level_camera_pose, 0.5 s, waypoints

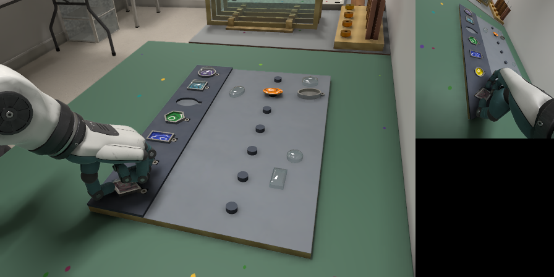R -152 362 390, 1 100 0, 80 0 60, 17, tips 17 24 107, 17 69 108, 7 43 72, -10 41 61, -22 40 55. Base. Camera 380, -5 59 81, 100 8 0
R462591347501600500580500560017t500500500i500500500m500500500r500500500l500500500 B500500500

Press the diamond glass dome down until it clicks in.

R464588349501600500580500560017t500499500m500500503r500500503l501499504
